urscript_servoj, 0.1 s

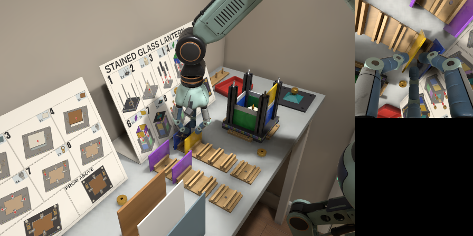R joints -17 26 101 -5 43 30, 457 141 861, 0 0 -100, 99 -17 0, 20, tips 0 -18 147, 15 9 146, -15 9 147. Torso joints 216. Base. Camera 158 774 1396, 39 -71 -58, -89 -46 -3
servoj([-0.2889, 0.4599, 1.7670, -0.0788, 0.7505, 0.5150])
rq_move(220)
set_thumb([0.000, -0.018, 0.147])
set_index([0.015, 0.009, 0.146])
set_middle([-0.015, 0.009, 0.147])
set_torso([0.216])
set_base([0.000, 0.000, 0.0000])

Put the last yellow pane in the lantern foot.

servoj([-0.2889, 0.4757, 1.7742, -0.0808, 0.7278, 0.5179])
